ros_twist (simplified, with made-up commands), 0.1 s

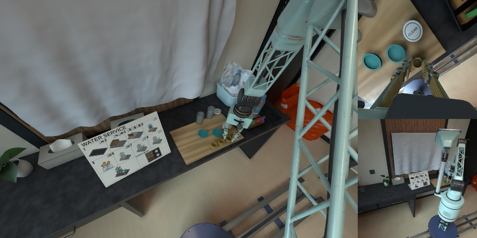R 658 182 39, 0 0 -100, 8 -100 0, 37. Base. Camera 49 245 820, 58 30 -76, 46 -89 0

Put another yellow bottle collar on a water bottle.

twist: {linear: {x: 0.000, y: 0.000, z: 0.070}, angular: {x: 0.00, y: 0.00, z: 0.00}}
gripper: {position: 0.037}
cmd_vel: {linear: {x: 0.000, y: 0.000}, angular: {z: 0.00}}
